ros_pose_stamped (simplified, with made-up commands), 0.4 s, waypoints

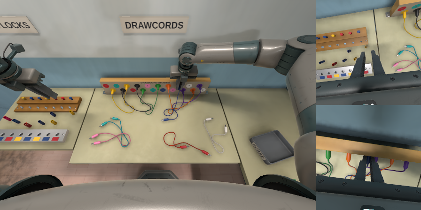R 635 -126 93, 18 -1 -98, 0 -100 1, 12. L 484 486 206, 21 0 -98, 0 -100 0, 20. Base. Head 0 56. Camera 125 1 664, 56 0 -83, 0 -100 0
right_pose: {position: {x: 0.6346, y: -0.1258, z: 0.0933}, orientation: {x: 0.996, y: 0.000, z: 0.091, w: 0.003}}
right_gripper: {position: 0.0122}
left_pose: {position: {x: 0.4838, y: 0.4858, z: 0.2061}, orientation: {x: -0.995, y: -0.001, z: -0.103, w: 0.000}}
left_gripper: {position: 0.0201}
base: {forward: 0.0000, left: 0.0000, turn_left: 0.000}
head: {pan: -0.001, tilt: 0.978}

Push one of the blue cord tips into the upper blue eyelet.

right_pose: {position: {x: 0.6322, y: -0.1241, z: 0.0939}, orientation: {x: 0.995, y: 0.001, z: 0.102, w: 0.000}}
right_gripper: {position: 0.0002}
left_pose: {position: {x: 0.4830, y: 0.4861, z: 0.2064}, orientation: {x: -0.995, y: -0.001, z: -0.104, w: 0.000}}
base: {forward: 0.0004, left: 0.0000, turn_left: 0.000}
